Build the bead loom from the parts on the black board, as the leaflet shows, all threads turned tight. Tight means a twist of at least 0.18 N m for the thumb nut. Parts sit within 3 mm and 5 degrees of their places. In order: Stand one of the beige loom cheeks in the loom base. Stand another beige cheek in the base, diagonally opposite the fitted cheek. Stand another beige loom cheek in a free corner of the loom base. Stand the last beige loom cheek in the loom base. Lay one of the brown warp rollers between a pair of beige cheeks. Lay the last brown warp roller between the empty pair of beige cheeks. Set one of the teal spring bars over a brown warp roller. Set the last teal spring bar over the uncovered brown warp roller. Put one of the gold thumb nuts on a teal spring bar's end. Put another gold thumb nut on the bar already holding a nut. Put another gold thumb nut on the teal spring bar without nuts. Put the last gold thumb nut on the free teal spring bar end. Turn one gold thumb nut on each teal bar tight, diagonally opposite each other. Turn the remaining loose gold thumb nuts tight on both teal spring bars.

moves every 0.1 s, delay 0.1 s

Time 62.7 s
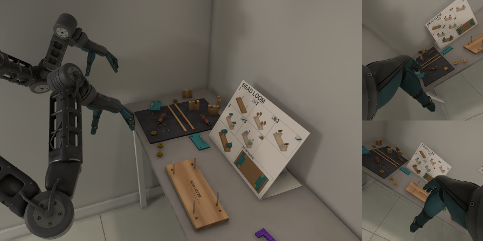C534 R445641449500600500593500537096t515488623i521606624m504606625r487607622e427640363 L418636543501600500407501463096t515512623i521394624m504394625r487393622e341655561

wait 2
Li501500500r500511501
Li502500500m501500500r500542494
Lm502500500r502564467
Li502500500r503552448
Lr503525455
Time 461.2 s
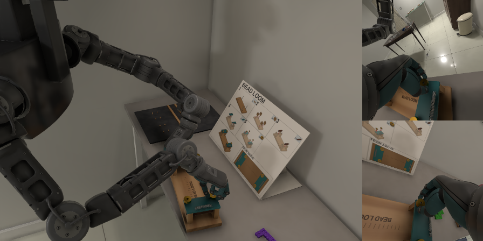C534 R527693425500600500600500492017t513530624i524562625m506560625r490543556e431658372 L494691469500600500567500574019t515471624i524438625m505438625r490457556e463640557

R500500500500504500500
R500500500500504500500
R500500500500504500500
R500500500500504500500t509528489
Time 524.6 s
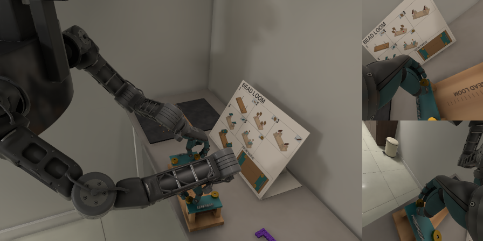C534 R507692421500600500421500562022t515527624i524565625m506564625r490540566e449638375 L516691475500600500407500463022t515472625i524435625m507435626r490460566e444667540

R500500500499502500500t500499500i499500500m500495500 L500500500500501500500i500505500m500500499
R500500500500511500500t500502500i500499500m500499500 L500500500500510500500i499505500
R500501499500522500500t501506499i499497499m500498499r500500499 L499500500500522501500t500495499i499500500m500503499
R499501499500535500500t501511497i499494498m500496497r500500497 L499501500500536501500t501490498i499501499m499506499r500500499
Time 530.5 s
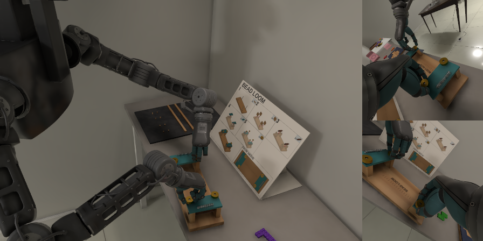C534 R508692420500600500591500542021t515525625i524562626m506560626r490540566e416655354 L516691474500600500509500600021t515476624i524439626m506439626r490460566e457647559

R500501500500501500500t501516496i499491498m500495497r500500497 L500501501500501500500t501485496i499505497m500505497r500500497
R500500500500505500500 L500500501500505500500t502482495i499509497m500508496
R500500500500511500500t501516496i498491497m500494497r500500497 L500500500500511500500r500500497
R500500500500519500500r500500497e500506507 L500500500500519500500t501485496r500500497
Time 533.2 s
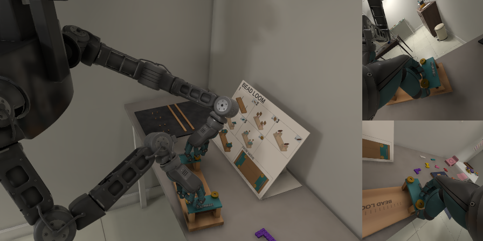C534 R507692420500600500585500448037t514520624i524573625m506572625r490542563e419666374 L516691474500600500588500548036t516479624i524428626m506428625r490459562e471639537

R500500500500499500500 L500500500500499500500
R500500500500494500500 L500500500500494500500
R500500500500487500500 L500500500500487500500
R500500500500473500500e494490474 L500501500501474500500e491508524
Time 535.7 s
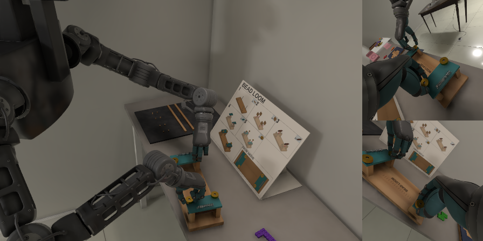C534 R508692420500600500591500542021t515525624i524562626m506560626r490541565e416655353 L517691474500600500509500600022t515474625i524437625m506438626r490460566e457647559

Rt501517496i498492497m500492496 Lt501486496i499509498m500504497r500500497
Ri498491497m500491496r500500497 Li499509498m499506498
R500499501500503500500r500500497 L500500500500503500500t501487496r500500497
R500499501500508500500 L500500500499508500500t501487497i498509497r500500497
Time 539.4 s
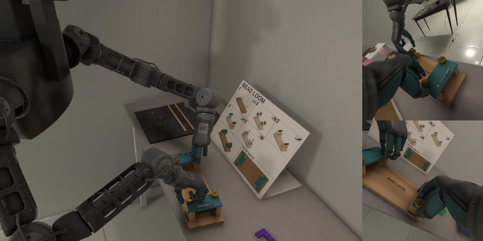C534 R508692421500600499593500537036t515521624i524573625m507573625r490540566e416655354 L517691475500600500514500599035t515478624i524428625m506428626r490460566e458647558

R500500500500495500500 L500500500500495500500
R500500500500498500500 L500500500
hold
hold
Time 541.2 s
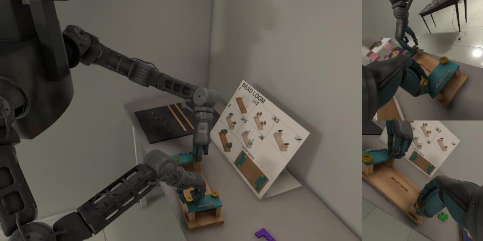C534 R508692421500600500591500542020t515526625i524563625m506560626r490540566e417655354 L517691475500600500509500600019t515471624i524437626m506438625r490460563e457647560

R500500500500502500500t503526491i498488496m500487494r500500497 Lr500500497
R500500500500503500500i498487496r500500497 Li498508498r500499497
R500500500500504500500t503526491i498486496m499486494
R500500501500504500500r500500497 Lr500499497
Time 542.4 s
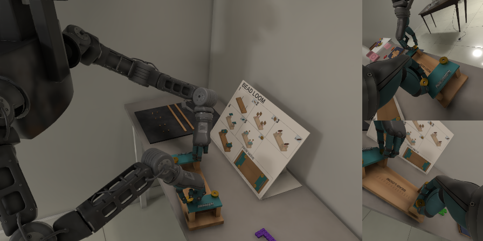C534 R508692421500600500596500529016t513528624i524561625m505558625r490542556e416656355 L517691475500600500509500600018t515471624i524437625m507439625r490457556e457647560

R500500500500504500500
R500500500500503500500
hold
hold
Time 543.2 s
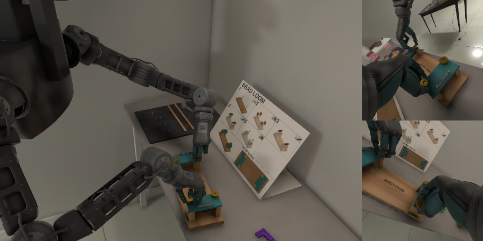C534 R508692421500600500597500522016t512529624i524561625m505558625r490542556e416657356 L517691475500600500509500600018t515471624i524437626m507439625r490457556e457647560

R500500500500504500500
R500500500500504500500
R500500500500504500500
R500500500500504500500
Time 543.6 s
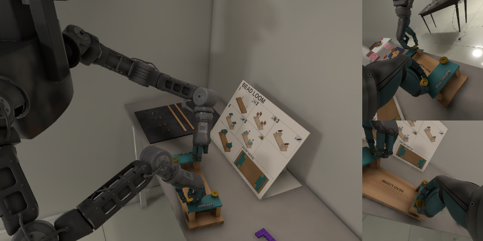C534 R508692421500600500599500517016t513528624i525561625m505558625r490543556e416658357 L517691475500600500509500600018t515471624i524437626m507439625r490457556e457647560

hold
hold
R500500500500502500500
R500500500500504500500
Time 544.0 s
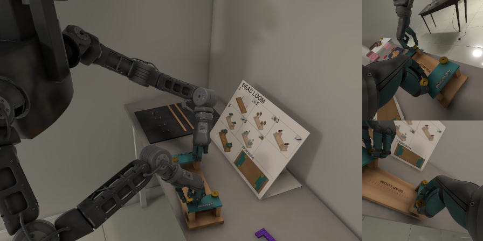C534 R508692421500600500599500514016t513529624i525561625m505559625r490543556e416659358 L517691475500600500509500600018t515471624i524437626m507439625r490457556e457647560

R500500500500505500500
R500500500500505500500t510529489i496485494
R500500500500504500500
R500500500500504500500
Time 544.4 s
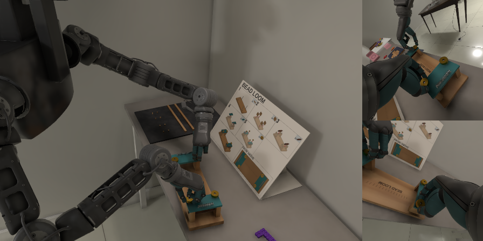C534 R508692421500600500600500508016t513529624i524561625m505559625r490543556e416659359 L517691475500600500509500600018t515471624i524437626m507439625r490457556e457647560

hold
hold
R500500500500502500500
R500500500500504500500
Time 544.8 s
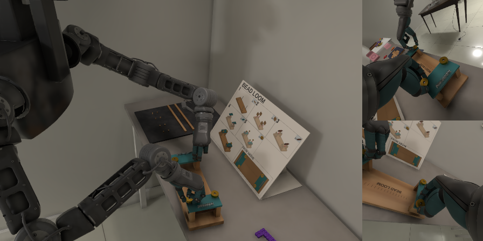C534 R508692421500600500600500505016t513528624i523561625m505559625r490543556e416660360 L517691475500600500509500600018t515471624i524437626m507439625r490457556e457647560

R500500500500505500500
R500500500500505500500
R500500500500504500500
R500500500500504500500
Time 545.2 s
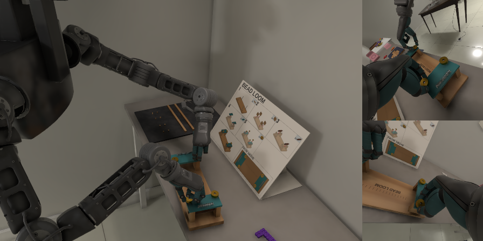C534 R508692421500600500600500500016t513528624i523561625m505559625r490543556e416661361 L517691475500600500509500600018t515471624i524437626m507439625r490457556e457647560

hold
hold
R500500500500503500500
R500500500500504500500
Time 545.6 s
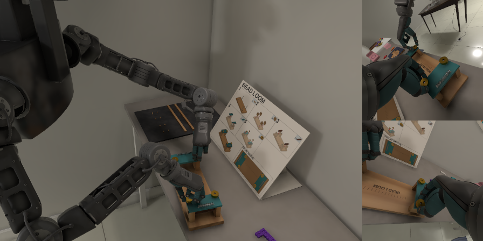C534 R508693421500600500600500497016t513528624i523561625m505559625r490543556e416661362 L517691475500600500509500600018t515471624i524437626m507439625r490457556e457647560

R500500500500505500500
R500500500500505500500
R500500500500505500500
R500500500500504500500t511530488
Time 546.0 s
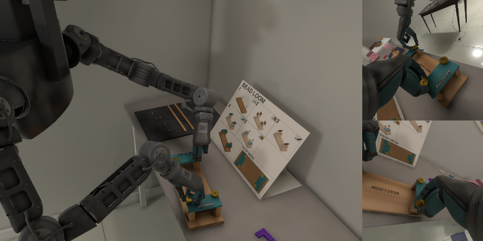C534 R508693421500600500600500490016t513528624i523561625m505559625r490543556e417662363 L517691475500600500509500600018t515471624i524437626m507439625r490457556e457647560

hold
hold
R501499500500503500500
R501499500500504500500
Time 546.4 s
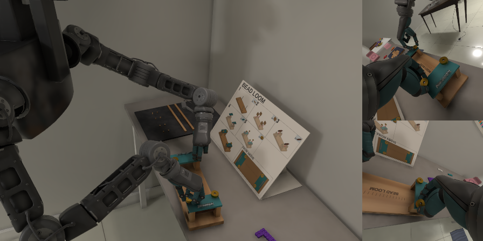C534 R507693421500600500599500488016t514528624i523561625m505559625r490543556e417662364 L517691475500600500509500600018t515471624i524437626m507439625r490457556e457647560

R500500500500504500500
R500500500500504500500
R500500500500505500500
R500500500500505500500
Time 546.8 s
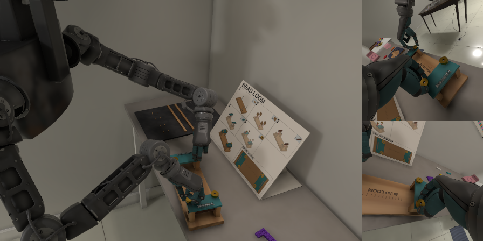C534 R507693421500600500599500483016t514528624i523561625m505559625r490543556e417663365 L517691475500600500509500600018t515471624i524437626m507439625r490457556e457647560

R500500500500504500500
R500500500500504500500
hold
hold
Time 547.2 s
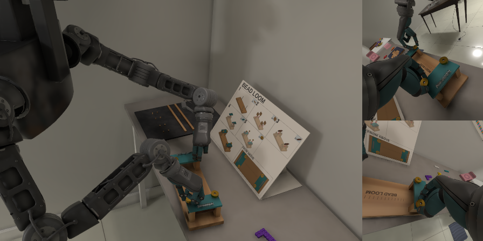C534 R507693421500600500598500478016t514528624i523561625m505559625r490543556e417663366 L517691475500600500509500600018t515471624i524437626m507439625r490457556e457647560

R501499500500497500500t510527490i498486495m501490496
R501499500500493500500t510522492i498488496m501493497
R500499500500491500500t509519494i498491497m501494498
R500500501500492500500t508516495i498492497m500495498
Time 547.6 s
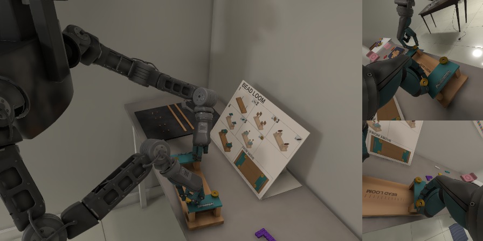C534 R507692421500600500598500483017t515528624i524561625m506559625r490543556e417663365 L517691475500600500509500600018t515471624i524437625m507439625r490457556e457647560

R501500501500495500500t506514496i498492497m500496498
Rt504513497i499493498m500497499
Rt503512497i499494498
Rt503511497
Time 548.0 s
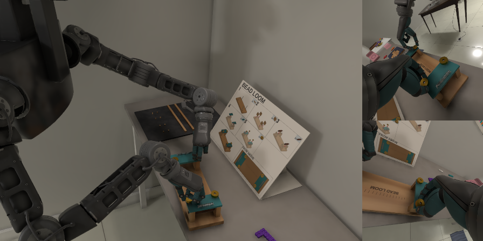C534 R508692421500600499600500491019t516527624i524562625m507559626r490543556e417662363 L517691475500600500509500600019t515471624i524437625m507439625r490457556e457647560

Rt502508498i499495499m500498499
Rt501503500i500498500m500499500
Rt500499500i500501500m500501500 Lm499506498r500499500
Rt501497500i500503500m500503500
Rt501496500i500506500m500506500
Rt500493499i500509500m500514499r500498504
Rt499497500i500507500m500511500r500499505
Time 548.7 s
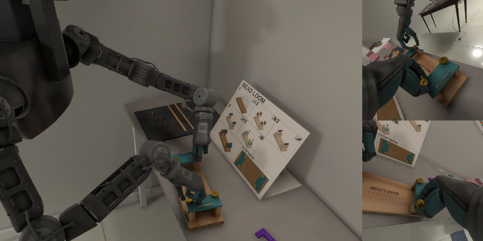C534 R508692421500600500600500490030t517522624i524568625m507566626r490543557e417662364 L517691475500600500509500600018t515471624i524437626m506439625r490457556e457647560

Rt499499500m500506500r500499505
Rt499502500r500499505
Rr500499505
R500500500500498500500r500499504
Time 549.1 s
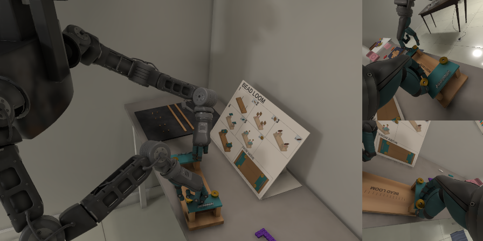C534 R508692421500600500600500490036t516521624i524572625m507572626r490541563e417662364 L517691475500600500509500600018t515471624i524437626m506439625r490457556e457647560

R500500500500493500500
R500500500500486500500
R500500499500476500500e499487480
R500500499500470500500
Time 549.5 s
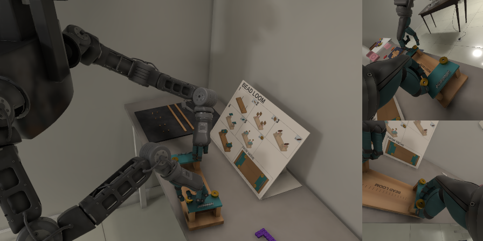C534 R508693421500600500599500510035t515522624i524572625m507572625r490540566e416659359 L517691475500600500509500600018t515471624i524437626m506439625r490457556e457647560

R500500499500473500500
R499500501501480500500
R500500500501488500500
R500500499500494500500
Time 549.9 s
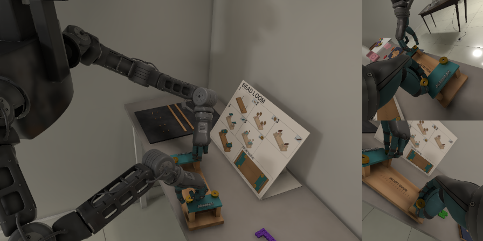C534 R508692421500600500592500540035t515522624i524572625m507572625r490540566e416655353 L517691475500600500509500600018t515471624i524437626m506439625r490457556e457647560

hold
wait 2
Rt500504500i500495500m500495500
R501500501
Rt500504500i500495500m500494500
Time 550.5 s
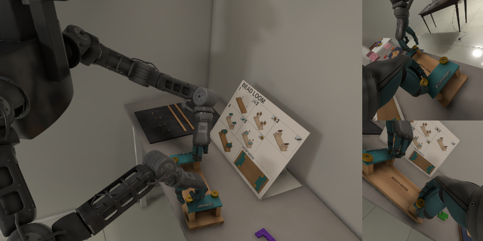C534 R508692421500600500591500542031t515524624i524570625m507570626r490540566e417655353 L517691475500600500509500600018t515471624i524437626m506439625r490457556e457647560

Rt500504500i500495500m500494500
Ri500495500m500494500
Rt500498500i500495500m500494500
Ri500495500m500494500
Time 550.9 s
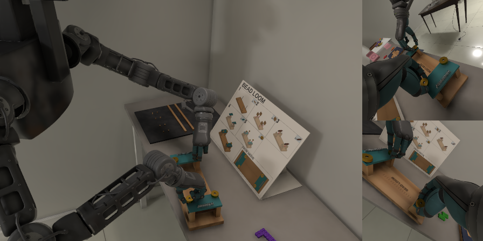C534 R508692421500600500591500541022t515526624i524564626m507563626r490540566e417655353 L517691475500600500509500600018t515471624i524437626m506439625r490457556e457647560

Rt500502500i500499500m500499500
R499500500500499501500t500508499i499497499m500497498r500500499
R499500499t501514497i499495498m499495497r500500497
R500500499500500500500t501515496i499493497m499493496
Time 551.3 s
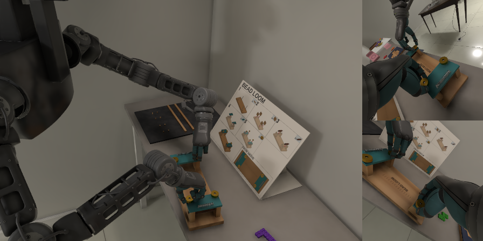C534 R508692421500600500591500542020t515527624i524563626m507561626r490541565e417655353 L517691475500600500509500600018t515471624i524437626m506439625r490457556e457647560

R500500500i499492497r500500497
Ri498491498m500492497r500500497
Rt501510498i499493498m500494498r500500498
Rt500503499i500498499m500498499r500500501
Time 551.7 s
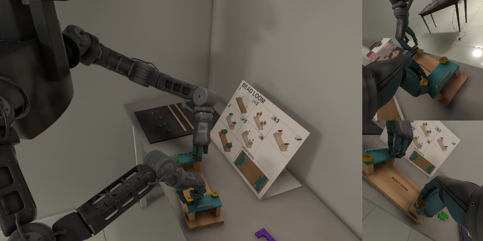C534 R508692421500600500591500542019t515528624i524562626m506560625r490541561e417655353 L517691475500600500509500600018t515471624i524437626m506439625r490457556e457647560

Rt500499500i500501500m500501500
Rt500497500i500504500m500504500
hold
hold
Rt500501500i500502500m500504500r500500501
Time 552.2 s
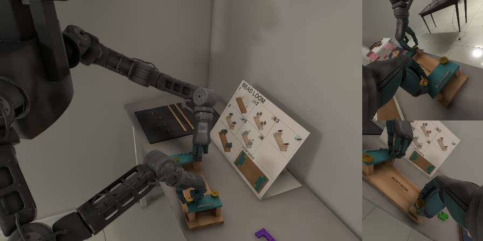C534 R508692421500600500591500542024t515525624i524565625m506564625r490541563e417655353 L517691475500600500509500600018t515471624i524437626m506439625r490457556e457647560

Rr500500502
Rr500500503
hold
hold
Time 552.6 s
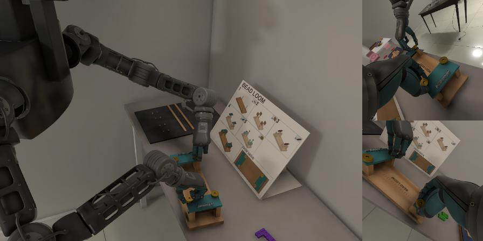C534 R508692421500600500591500542027t515525624i524567625m506567625r490540565e417655353 L517691475500600500509500600018t515471624i524437626m506439625r490457556e457647560

Rt500505500i500495500m500495500
hold
Rt499500500i500495500m500495500
Rt500499500i499499500m500495500
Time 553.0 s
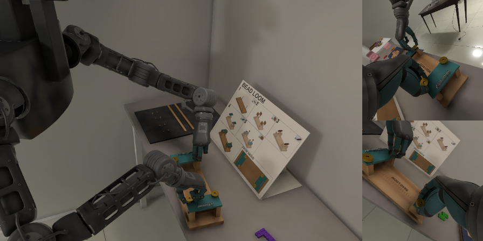C534 R508692421500600500591500542021t515527625i524564626m506563625r490541566e417655353 L517691475500600500509500600018t515471624i524437626m506439625r490457556e457647560

Rm500495500 Lt500486496m500505498
Rt500502500i499498500m500499500
Rt500508499i500496499m500498499
Rt501513497i500493498m500496497r500500497
Rt501516495i499492497m500494496
Rt501511497i499494498m500496498r500500497
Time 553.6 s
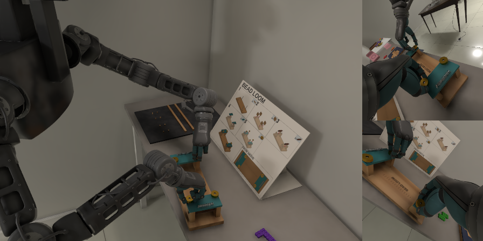C534 R508692421500600500591500542019t515528624i524562625m506561625r490541564e417655353 L517691475500600500509500600018t515471624i524437626m506439625r490457556e457647560

Rr500500497
hold
Rt501510498r500500497
hold
Rr500501497
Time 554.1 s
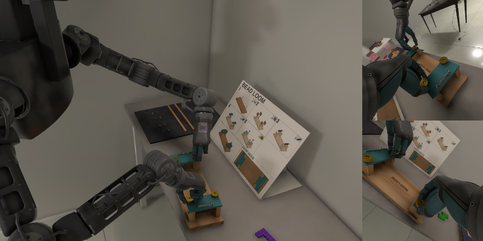C534 R508692421500600500591500542019t515528624i524562625m507561625r490541560e417655353 L517691475500600500509500600018t515471624i524437626m506439625r490457556e457647560

hold
hold
R500500501500501500500t502516495i499492497m499493497r500501498
R500500501500503500500t502521494i498489497m499491496
R500499500500504500500t503521493r500501499
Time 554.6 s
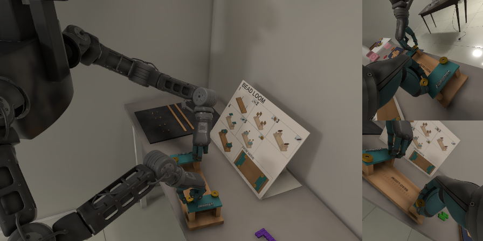C534 R508692421500600500591500541019t515528624i524562625m506561625r490542557e417655354 L517691475500600500509500600018t515471624i524437626m506439625r490457556e457647560

R500499500500504500500t503523493i498488497m500490496
R500500500500504500500t504524492i498487496m500489496
R500500500500504500500
R500500500500504500500m499489495
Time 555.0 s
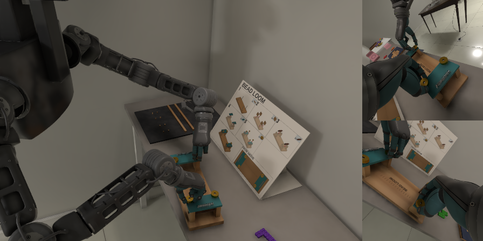C534 R508692421500600500593500536018t514528624i524562626m506560625r490543556e417655354 L517691475500600500509500600018t515471624i524437626m506439625r490457556e457647560

R500500501500504500500
R500500501500504500500t505525491i497487495
R500500500500503500500
R500500500500503500500t506526491m500489495
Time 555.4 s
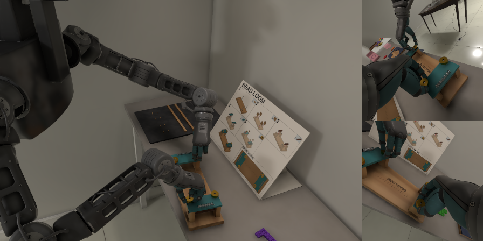C534 R508692421500600500595500531017t513528624i524561626m506560625r490543556e416656355 L517691475500600500509500600018t515471624i524437626m506439625r490457556e457647560

R500499500500504500500t505521493i498489496m500491496r500501499
R500499500500504500500t506524492i498488496m500489495
R500500500500504500500t506523492m499490495
Rt506525491i497487495m499488494
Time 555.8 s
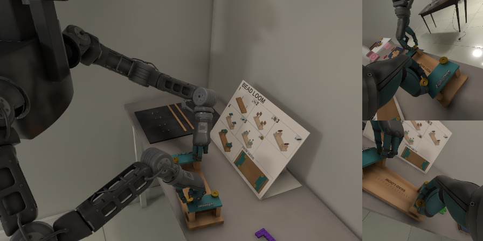C534 R508692421500600500597500526017t513529624i525561625m506560625r490544556e416657356 L517691475500600500509500600018t515471624i524437626m506439625r490457556e457647560

Rt507528490i497486495m499487494
Rt507529489i497485495
Ri497485494
Rt508529489m499487494
R500499500500502500500
R500499500500503500500 Li499509497
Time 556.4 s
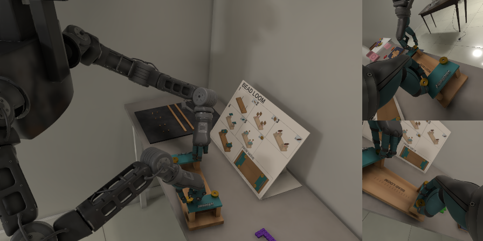C534 R508692421500600500597500524016t513529624i525561625m505560625r490544555e416657356 L517691475500600500509500600018t515471624i524437626m506439625r490457556e457647560

R501500500500504500500
R501500500500504500500
R501499500500504500500
R500499500500504500500
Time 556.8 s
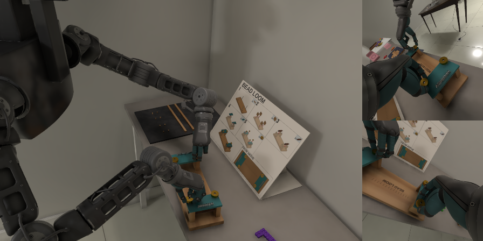C534 R508693421500600500598500519016t513529624i525561625m505559625r490544555e416658357 L517691475500600500509500600018t515471624i524437625m506439625r490457556e457647560

R500499500500504500500
R501500500500504500500
Rt510529488i496484494
hold
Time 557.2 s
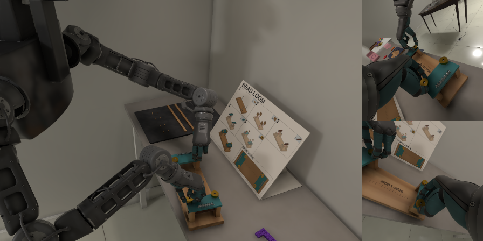C534 R508693421500600500599500514016t512529624i525561625m505559625r490544555e416659358 L517691475500600500509500600018t515471624i524438625m506439625r490457556e457647560

R500499500
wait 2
R501499500500502500500
R501499500500504500500
R501499500500505500500t511529488
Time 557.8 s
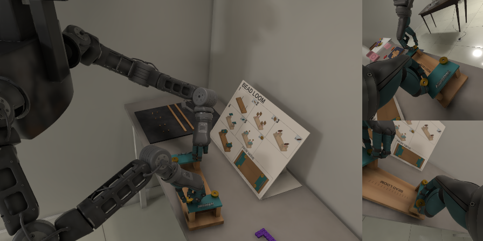C534 R507692421500600500599500513016t512529624i525561625m505559625r490544555e416659358 L517691475500600500509500600018t515471624i524438625m506439625r490457556e457647560

R501499500500504500500
R501499499500504500500
R501499499500505500500
Rt512529488i496483493
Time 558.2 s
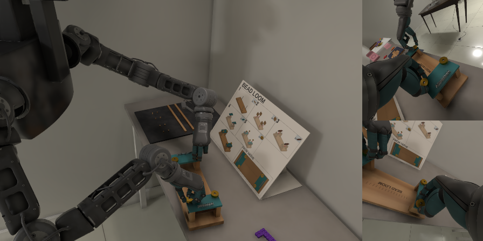C534 R507692421500600500600500506015t512530624i525561625m505559625r490544555e416660359 L517691475500600500509500600018t515471624i524437625m506439625r490457556e457647560

Lt502486496
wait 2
R501499500500502500500t513529488m501489495
R501499500500504500500
R501499501500505500500
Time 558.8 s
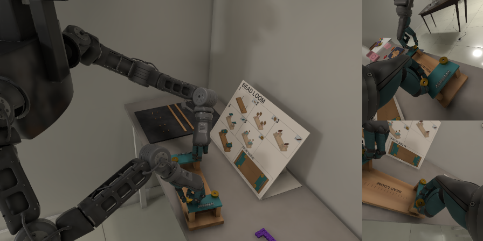C534 R507692421500600500600500505015t513530624i526561625m505559625r490544555e416660360 L517691475500600500509500600018t515471624i524437625m506439625r490457556e457647560

R500499501500505500500
R500499501500504500500
R500499501500504500500t514530488i494482492
hold
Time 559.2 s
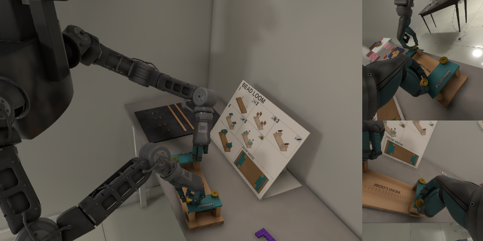C534 R507692421500600500600500498015t513529624i526561625m506559625r490544555e416661361 L517691475500600500509500600018t515471624i524438625m506439625r490457556e457647560

hold
hold
R500500503500502500500i499482493m499493497
R500500504500504500500
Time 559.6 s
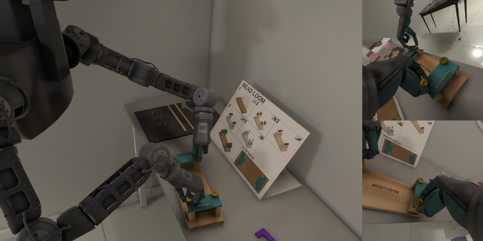C534 R508692420500600500600500496015t515529624i521562625m506555624r490544555e416661361 L517691475500600500509500600018t515472624i524438625m506439625r490457556e457647560

R500499504501505500500t511530488m500496498
R500499504501504500500
R501500504501504500500i498481492m500499499
R501500505500504500500
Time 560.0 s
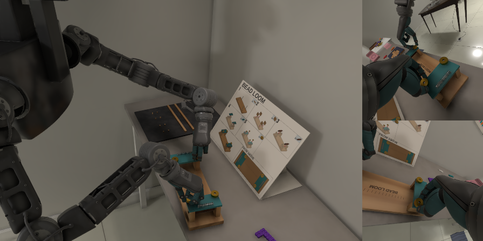C534 R507692420500600500600500491013t515530624i522563625m506553623r490544555e416662362 L517691475500600500509500600018t515472624i524438625m506439625r490457556e457647560

hold
hold
hold
R500499504501502500500
